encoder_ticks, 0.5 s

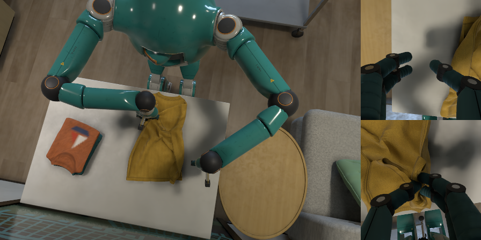R joints 114 43 -80 117 -87 89 12, 387 -33 96, 2 -10 -100, -7 -99 9, 0, tips 0 -8 145, 12 3 147, -12 5 147. L joints 111 69 -85 93 -81 82 -37, 548 242 108, -1 1 -100, 9 -100 -1, 26, tips 0 22 145, 12 -21 147, -12 -21 147. Torso joints 405. Base. Camera 605 156 1179, -20 -4 -98, -17 99 -1
3340,2540,1143,3374,1059,3064,2182,0,0,-8,145,12,3,147,-12,5,147,3307,2836,1081,3107,1131,2986,1624,26,0,22,145,12,-21,147,-12,-21,147,405,0,0,2048

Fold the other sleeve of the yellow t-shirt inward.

3374,2386,1094,3234,1078,3135,2294,0,0,23,125,12,-23,132,-12,-20,132,3306,2836,1080,3106,1131,2984,1623,27,0,22,146,12,-22,146,-12,-21,147,406,0,0,2048
